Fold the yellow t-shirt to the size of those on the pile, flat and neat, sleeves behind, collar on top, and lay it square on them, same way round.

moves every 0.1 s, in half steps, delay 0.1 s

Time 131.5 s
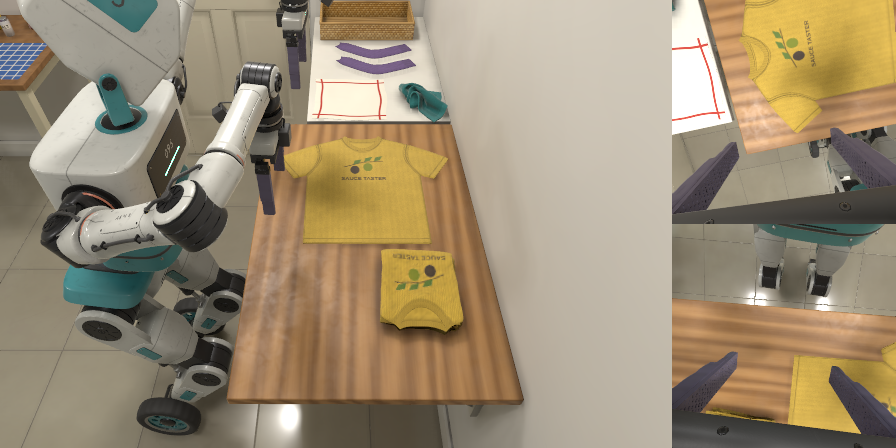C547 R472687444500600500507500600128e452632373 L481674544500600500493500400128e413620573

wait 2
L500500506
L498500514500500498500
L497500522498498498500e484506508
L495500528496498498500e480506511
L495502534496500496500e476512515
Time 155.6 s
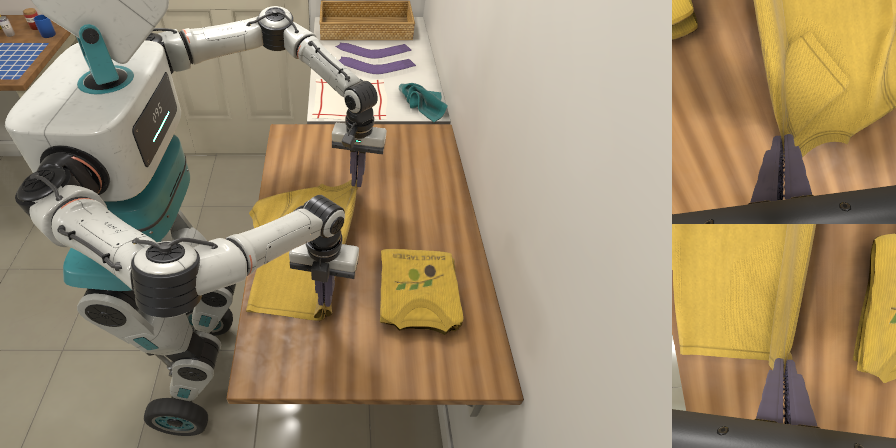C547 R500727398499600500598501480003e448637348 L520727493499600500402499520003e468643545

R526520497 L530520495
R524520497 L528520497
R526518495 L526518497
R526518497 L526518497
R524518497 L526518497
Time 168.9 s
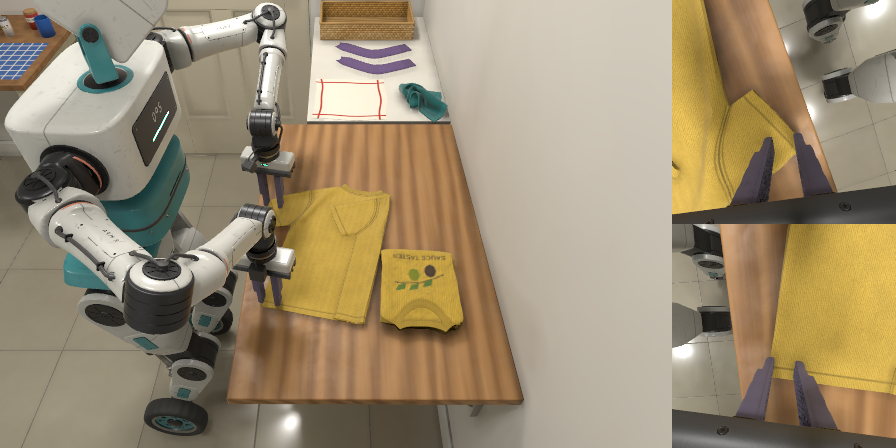C547 R467741408500600500598500478028e445641344 L462741487500600500403500522028e462647557

R500506500 L500506500
hold
R500506500 L500506500
R500506500500500500497 L500506500500500500497
hold
L500504500500500500497
L500504500500500500497
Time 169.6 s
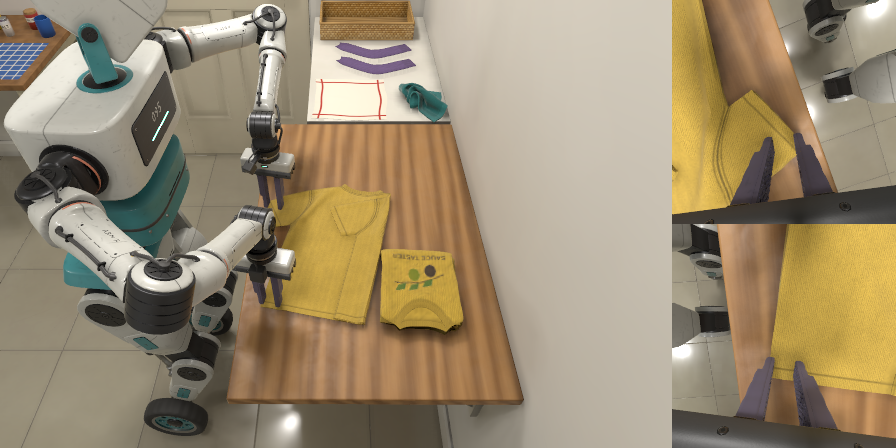C547 R467741408500600500598500478028e446641344 L462741487500600500403500522028e462647557

hold
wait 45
R500504498500500500496 L500504500500500500495
hold
R500506500500500500496
hold
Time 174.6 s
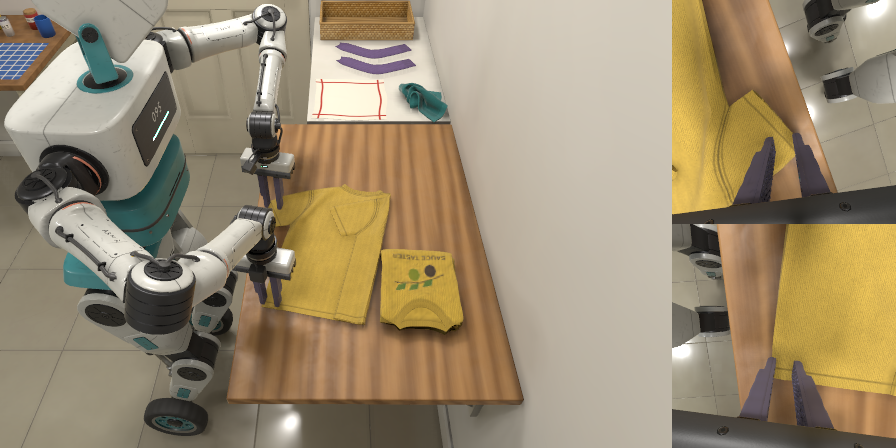C547 R467741408501600500598499478021e446641344 L462741487500600500402500522025e462647557

hold
hold
R498504498500500502495 L500504502500500500496
hold
hold
R500504500500502500496 L500504500500500500495
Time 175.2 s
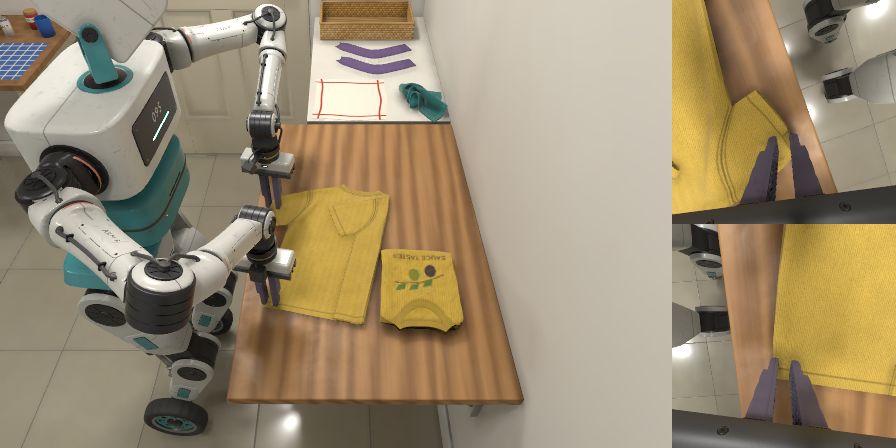C547 R467741408500600500598500478016e446641344 L462741487500600500402500522016e462647557

hold
hold
R498504498500500500496 L500504500500500500497
hold
hold
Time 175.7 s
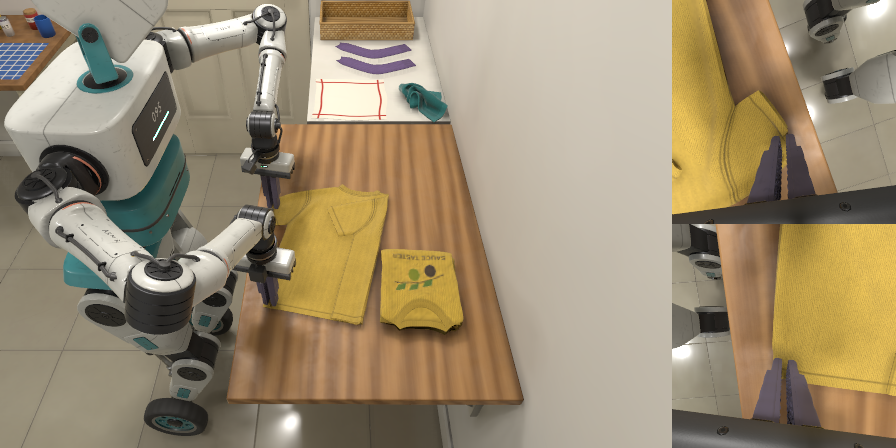C547 R467741408501600500597499478008e445641344 L462741487500600500402500522007e462647557

R500504498500500502497 L500504502500500502497
hold
R500504498500500500505 L502504500500500500505
hold
hold
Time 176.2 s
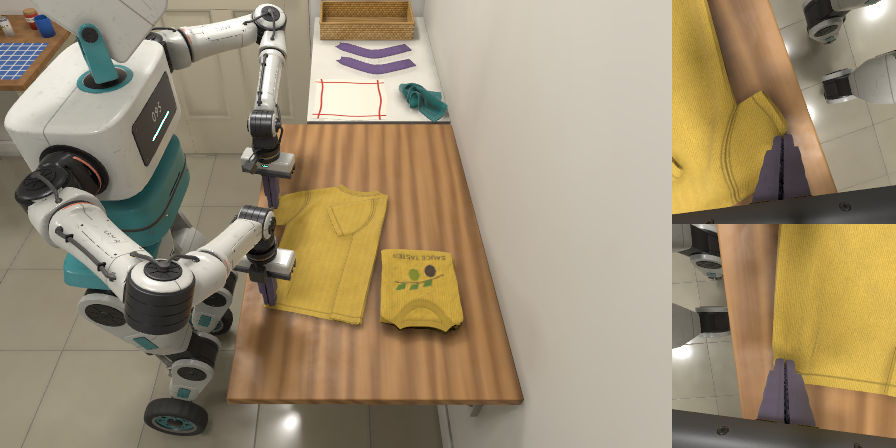C547 R467741408501600500597499478002e445641344 L462741487500600500402500522002e462647557

hold
R500504498500500502495 L500504502500500500495
hold
hold
hold
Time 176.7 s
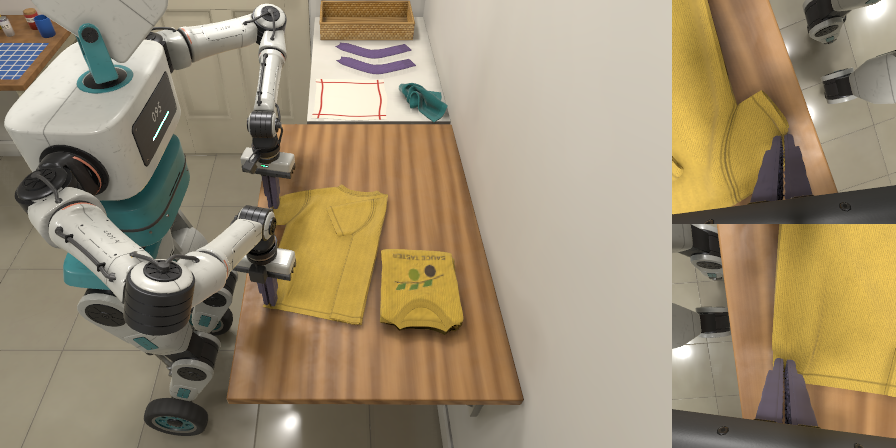C547 R467741408500600500598500478004e445641344 L462741487500600500402500522004e462647557

hold
hold
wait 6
R500500498 L502498500
R502496498 L504490500
R504492498 L506484500
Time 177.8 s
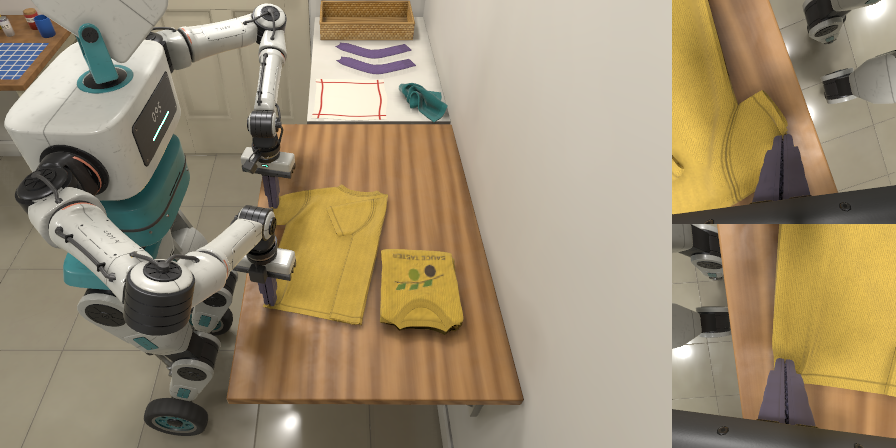C547 R467741408500600500597500478001e445641344 L462741487500600500402500522001e462647557

R504488500 L504482498
R504488500 L504482498
R504488500 L504484500
R504488500 L504484500
R502490498 L504484500
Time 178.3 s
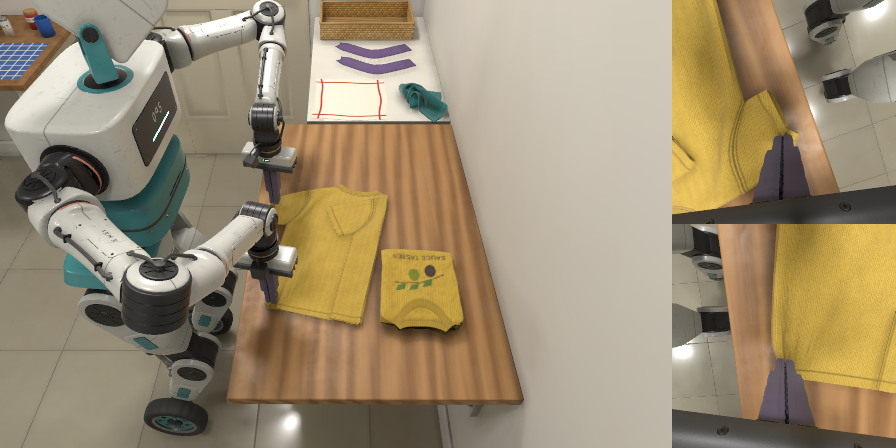C547 R468738408500600500597500478001e445640343 L464736487500600500402500522001e462645558

R502494498
L502498500
hold
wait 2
L500498500
R500498500500500504500 L506484498500500502500
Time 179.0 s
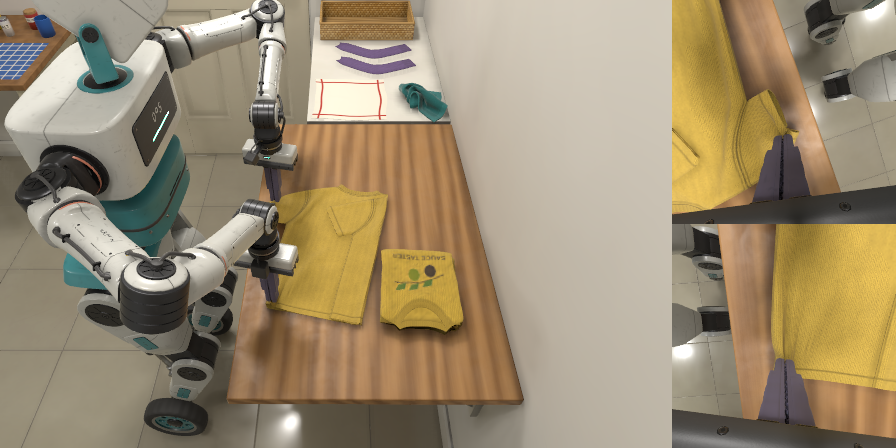C547 R468737408500600500597500478001e444639343 L464734486500600500402500522001e461644558

R500496500502500508500 L512468496502500504500
R502494500502500510500 L516462498502500504500
R504494500502500510500 L516464496500500504500
R504494500502500510500e504494506 L518468495500500504500
R502494498502500510500 L520470495502500504500e504478490
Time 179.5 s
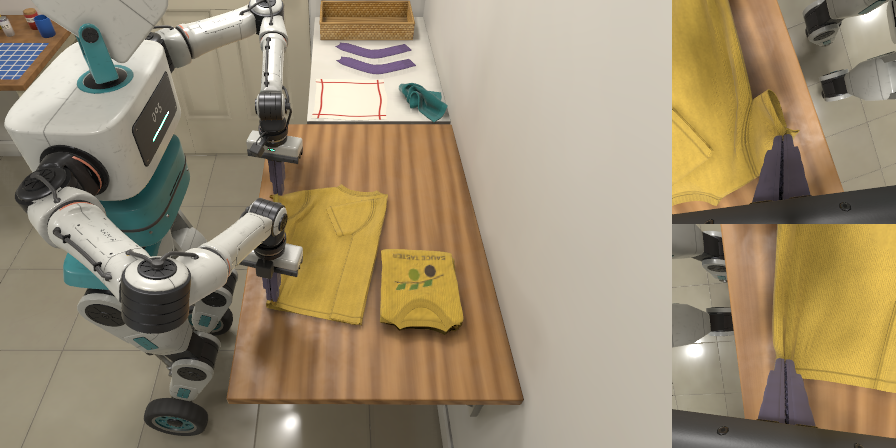C547 R469736408493600502597507478001e445639344 L467727486497600500402497522001e461640558

R504494498502500508500 L522472495502500504500
R506494498502500508500 L524474493
R506494500502500510500 L524478493500500504500
R506494500502500510500 L526478495
R506494498502500510500 L530480493502500504500
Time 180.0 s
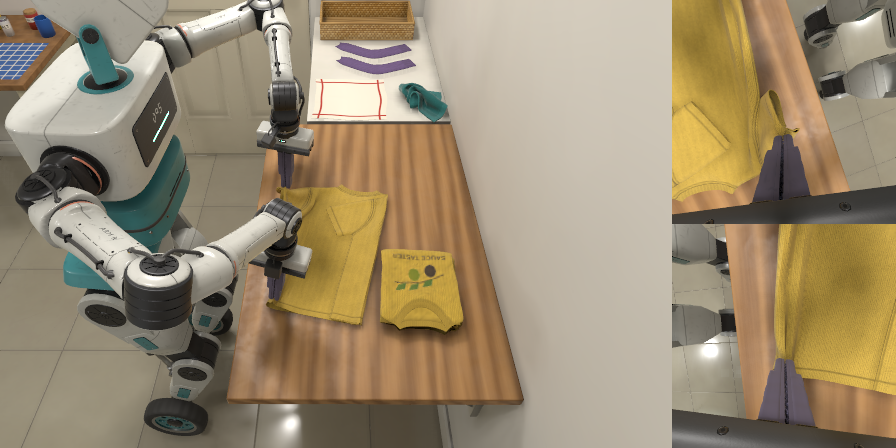C547 R470734407484599504596516478001e446639345 L474719484493600501403493522001e462636555

R508494498502500510500 L532480491
R512494498502500510500 L534480493500500504500
R512494498502500508500 L536482493500500504500
R510494496500500508500 L536486491
R510494498502500510500 L536488491502500502500
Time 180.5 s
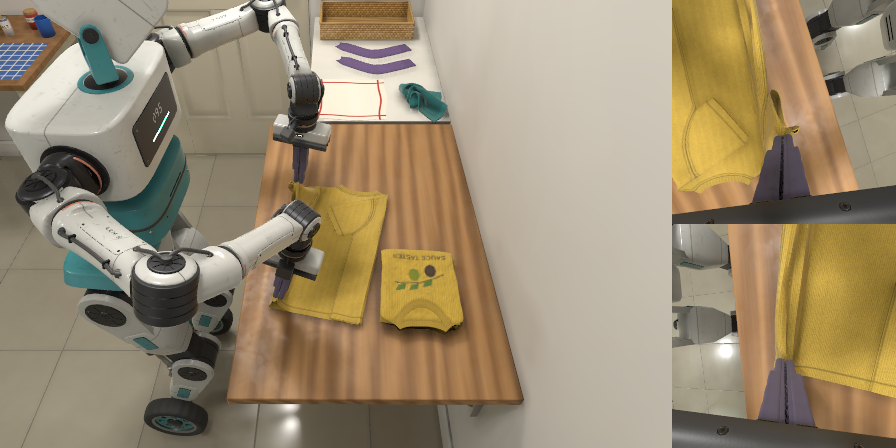C547 R473732407476597506594525478001e447640346 L483714482490599502403489522001e465635551

R512496498502500510500 L536492493502500504500
R512498498502500508500 L536496491500500504500
R510500498502500508500 L536500491500500502500e509496476
R510502498502500510500 L536504491500500502500
R510504498502500510500 L538508493502500502500
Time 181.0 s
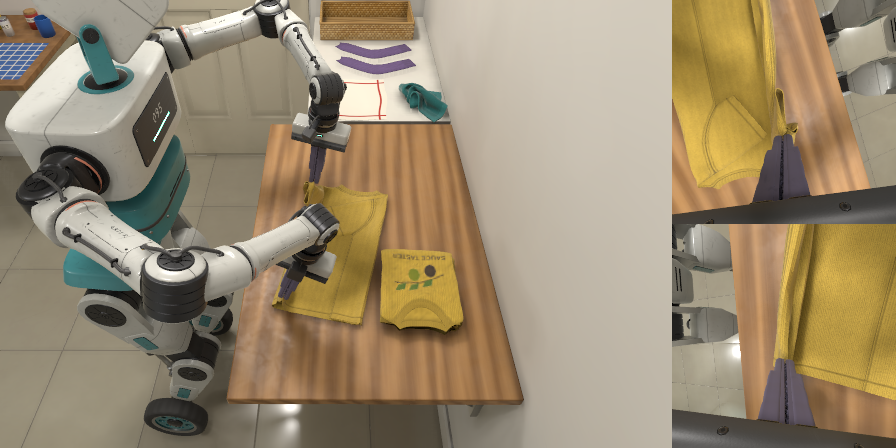C547 R476731406467594508592534479001e450642349 L492712480486599503403486522001e468635544

R512504498502500510500 L538514493502500504500
R512504498502500510500 L538516491
R510506498502500508500 L536518491500500502500
R510506496500500508500 L536520491500500502500
R510506496500500508500 L534520491500500504500
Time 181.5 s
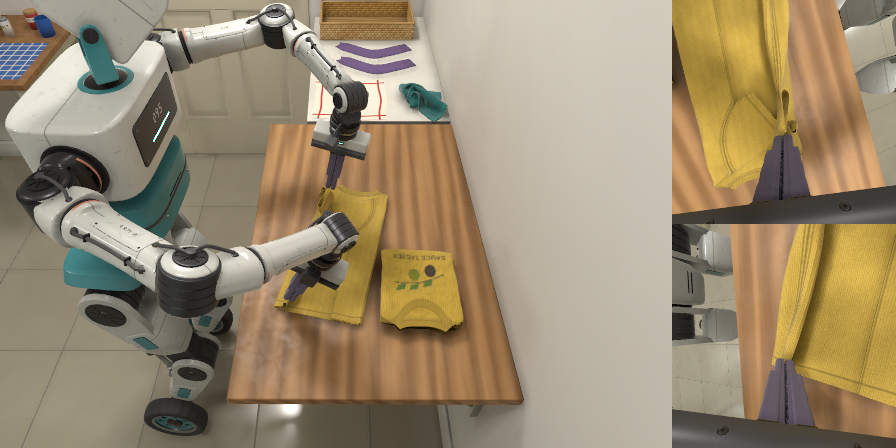C547 R479732406459590510588543480001e453645353 L503715478483598504404483522001e471638536

R510506498502500510500 L532520493
R508506498502500510500 L528522493502500502500
R508506500502500506500 L526520495502500502500
R506506500502500504500 L524520495
R506504498500500504500 L524522495500500500500
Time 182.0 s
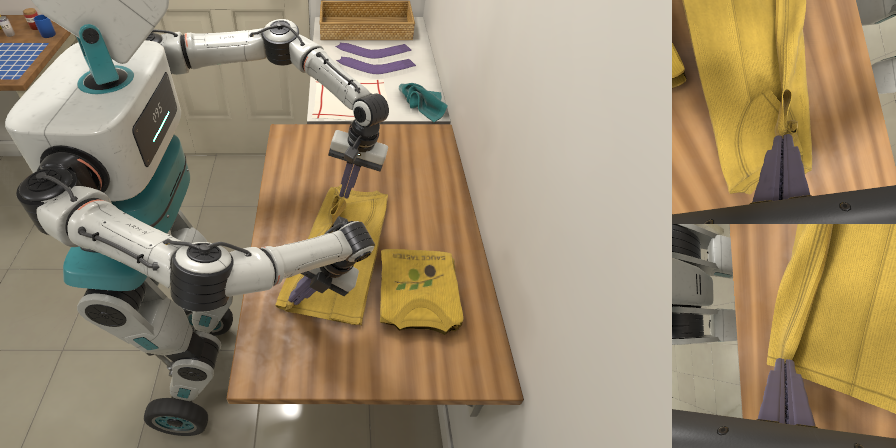C547 R481734405451587511584550481001e456649358 L511721476479598505405479522001e473644526

R506504498500500504500 L522522493
R506506498 L522524495500500502500
R506506498500500504500 L520524495
R506506500 L518526495
R506506500502500504500 L518526495500500500500
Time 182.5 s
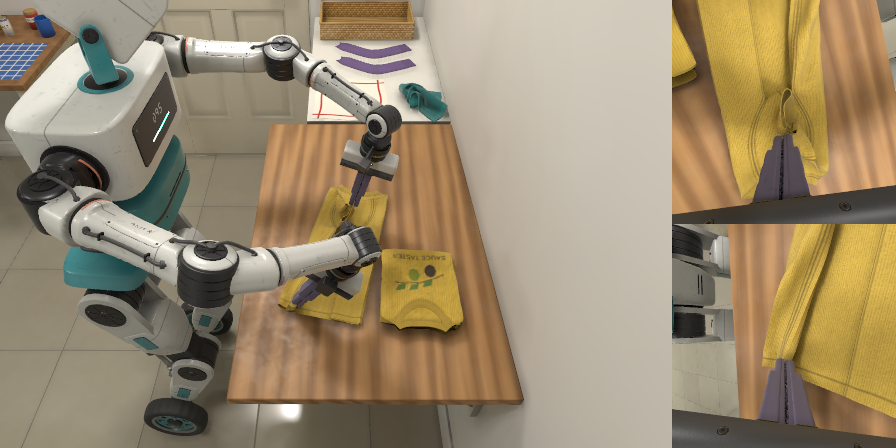C547 R483735404448585512583553481001e457651361 L517727474478597505405477522001e474649517

R506506500502500504500 L516526496
R504506498500500504500 L516526496502500500500
R502506498500500504500 L514528498502500502500
R502506500 L512528498
R502504500500500502500 L508518498
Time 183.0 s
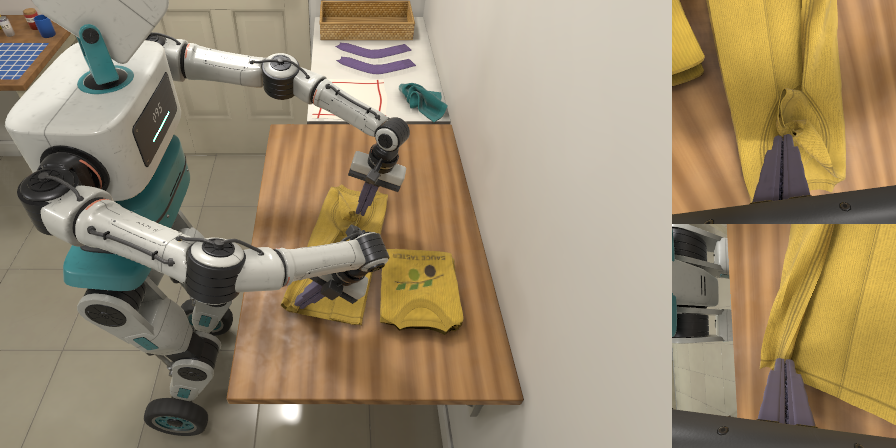C547 R484737404445583513580556481001e458654365 L522735473477597505405476521001e473655506

hold
R500500500
hold
hold
R504500500502498502500 L498500502
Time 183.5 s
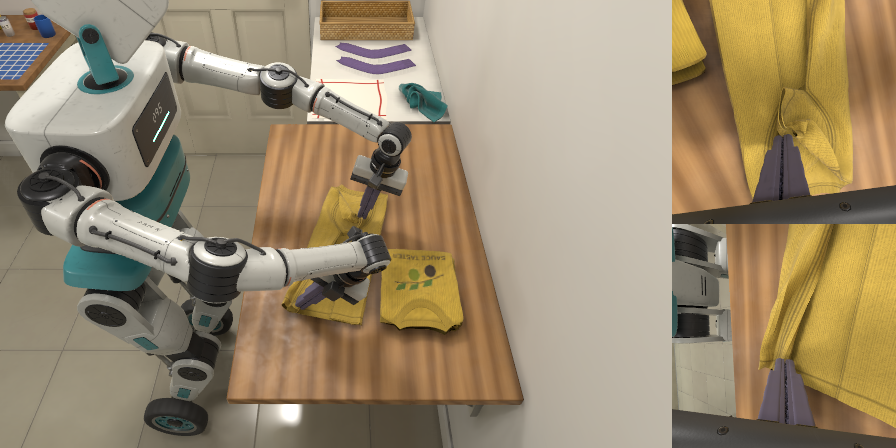C547 R485738404444582513580557481001e459655366 L523737473477597505405476521001e472657502

R506500500502500506500 L494500504
R506500500502500508500 L494500504
R506500498502500506500 L494500504
R508502498500500506500 L494500504
R506502498500500506500 L494500504
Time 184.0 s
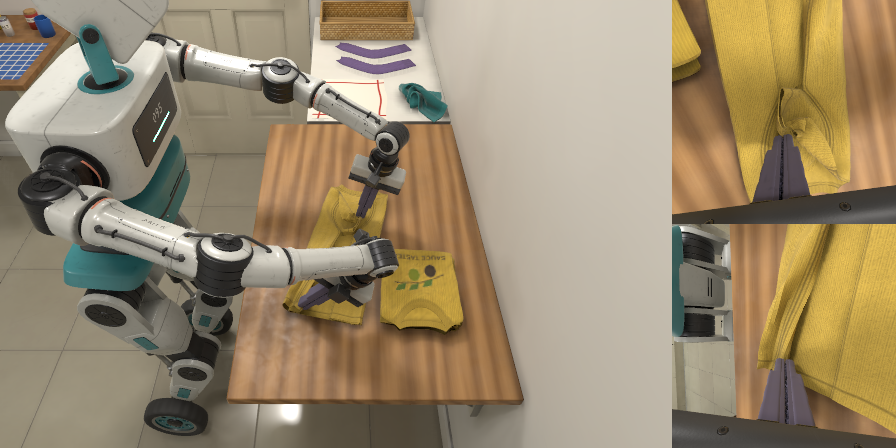C547 R486738404440579514577561482001e460657370 L521737474477597505405476521001e473656506

R506502498500500506500 L494500504
R508500498502500506500 L494500504
R506502498502500506500 L494500504
R504502500500500506500 L494500504e502490510
hold
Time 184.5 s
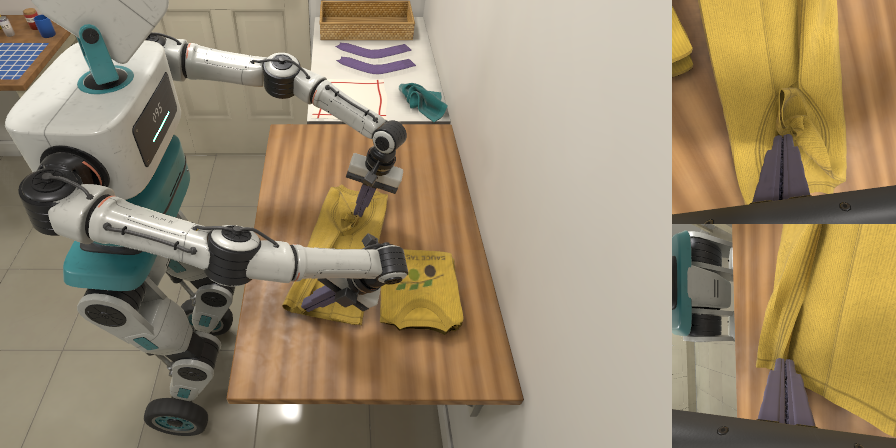C547 R488738403436575515573566483001e462662378 L520737475477597505405476521001e473656511

R502500500
hold
hold
hold
R500498500500500500510 L500500500500500502510
R500498500500500500512 L500500500500500500512
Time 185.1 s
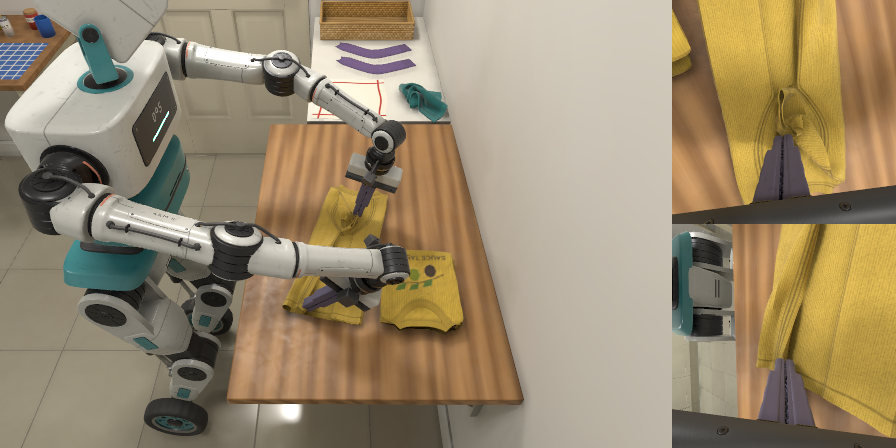C547 R488738403435575515573567483001e462663382 L519737475477597505405476521001e473655511

R500498500500500498500
R500498500500500498519 L500498502500500500519
R500496500 L500496500
R500496500500500498500
R504496498498500492500 L504496500500500496500
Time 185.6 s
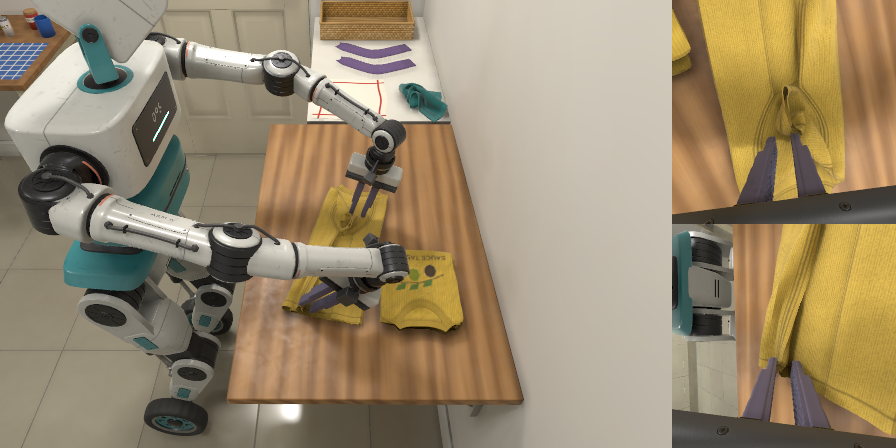C547 R488737403436575515573566483020e462662380 L519737475476597505405476521020e473654511

R510494498498500486503 L508496500498500492500
R516492498498500484500 L514494500498500492500
R518492495496500484500 L520492497498500492504
R518492495496500484500 L520490497498500490500
R518490495495500482503 L516490500498500490506
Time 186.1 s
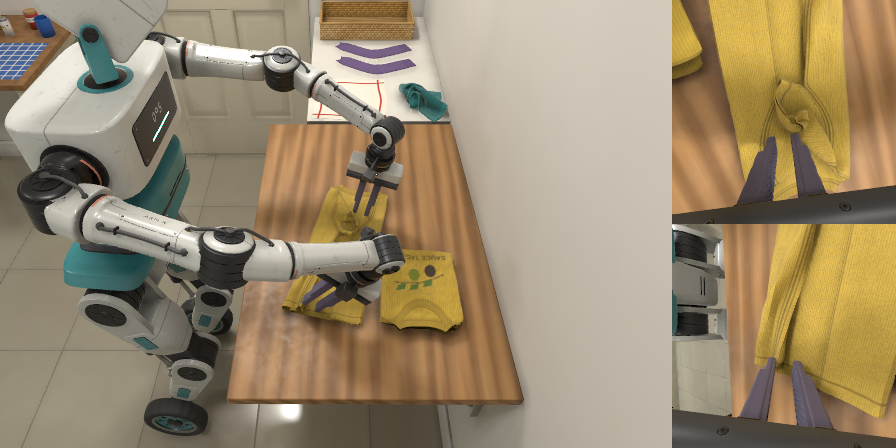C547 R491736403445583512581556481023e461655372 L522735475482598504404482522020e474653514

R516488496495500478500 L510488500498500492500
R514486496495500476500 L508486498498500492508
R510484498495500474500 L508482500498500492500
R510480498495500474505e481454463 L506480502498500494511
R508476498493500474500e479456465 L504476500498500494500e502478516
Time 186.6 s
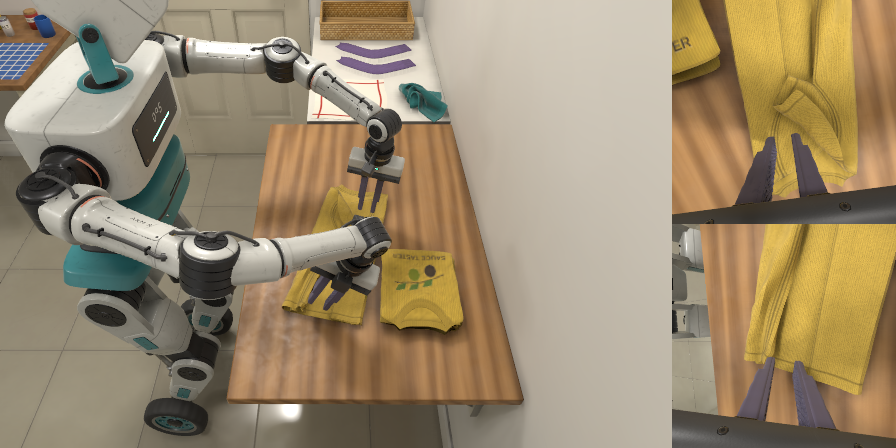C547 R495732402464593508591537479026e457647361 L526731475490600502403490522028e474649519

R508474498493500474500e477462467 L504474500500500494500e500474516
R508472498495500474500 L504470500500500492500
R506472498495500474504 L504470500498500494504
R506468500493500474500 L504466500498500494500
R504468500493500476500 L502468500498500494500
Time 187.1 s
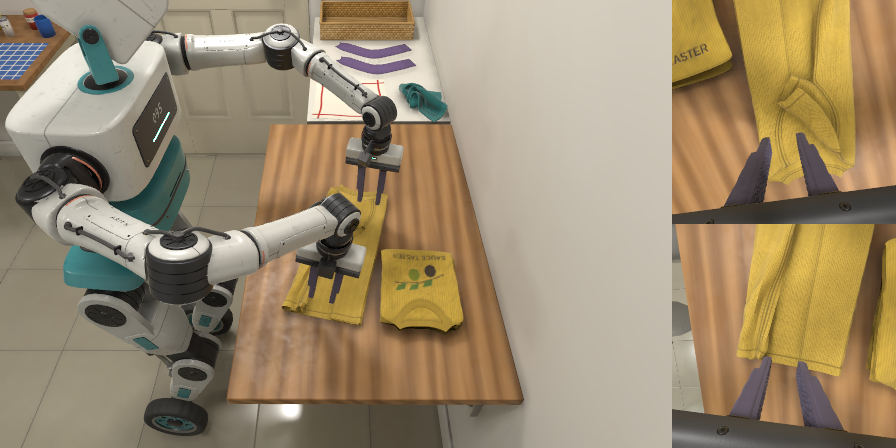C547 R497725401489599503597511478035e451636352 L527724475497600501403497522035e474644524

R502480500498500486500 L500480500
L500494500500500498500
hold
R500500500
R500500500500502500500 L496498500500498500500
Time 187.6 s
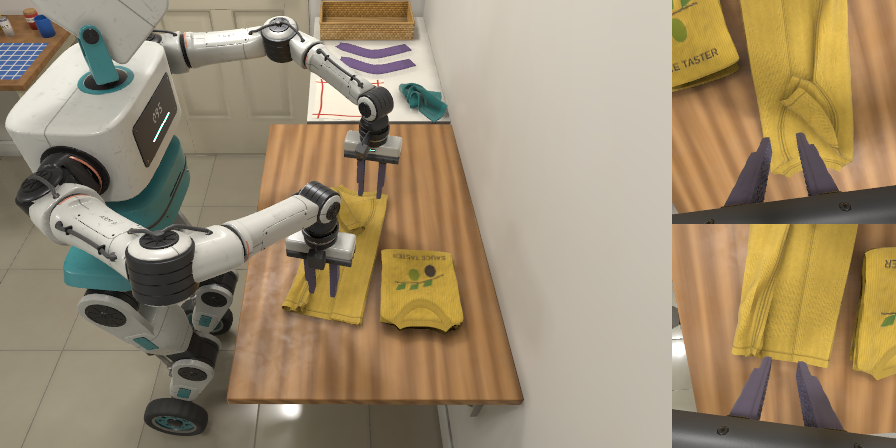C547 R498721401500600500598500478035e448632349 L527720475500600500402500522035e473641526

R498500500500514500500 L476496491500488500500
R496502500500528500503 L458494483500478500503
R494500500500534500500 L447494477500472500500
R494500500500534500500 L447494477500470502505
R494502500500534500500 L447494475500472502500e496484508
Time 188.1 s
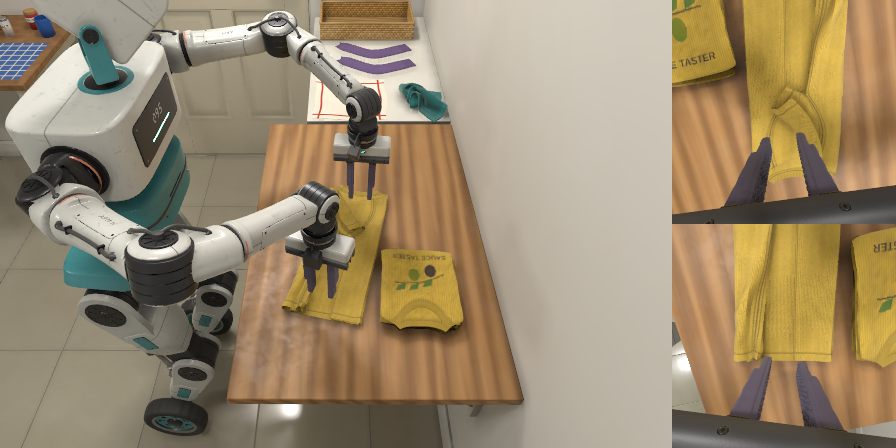C547 R497721401500600500592500461035e448631349 L519718472501600500400501508035e472639530

R494504500500534500504 L449496475500472502500e498480500
R494502500500534500500 L449498475500472500500
R496502500500534500500 L451498471500472500503
R496502500500534500500 L451498471500472502500
R494504500500532500500 L453498471498472502500
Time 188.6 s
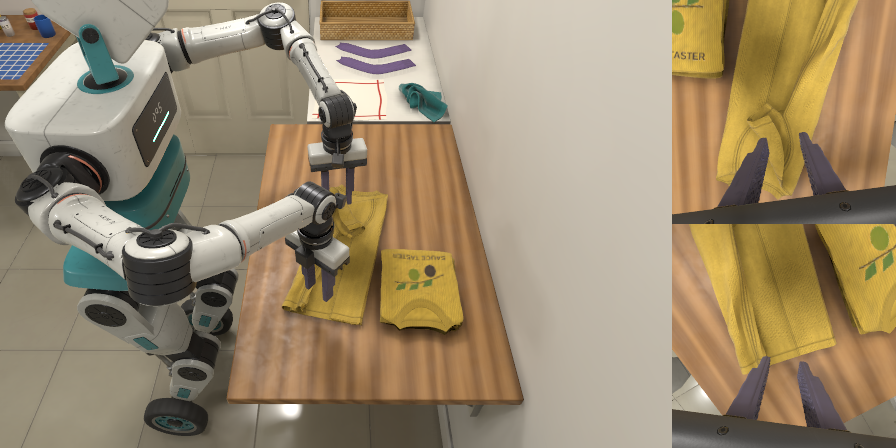C547 R496721401500600500574500433039e447631348 L505717465501600500402501481043e472635530

R494504500500532500500e500494502 L455498469498472500500
R494502502500534500503 L457498469500472500503
R494502502500534500500 L457500467500472502500
R496504500500534500500 L457502467500472502500
R496504500500534500500 L459502467500474500500
